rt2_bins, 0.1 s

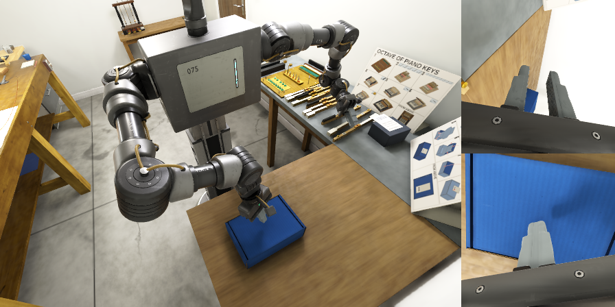R 464 -23 936, 20 17 -97, 39 -92 -8, 0. L 262 599 942, 88 -37 -30, 28 -11 96, 24. Base. Camera 752 -210 1632, -64 24 -73, 44 89 -10

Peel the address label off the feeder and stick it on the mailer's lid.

0 132 129 128 124 135 111 255 124 143 127 128 129 135 200 128 128 128
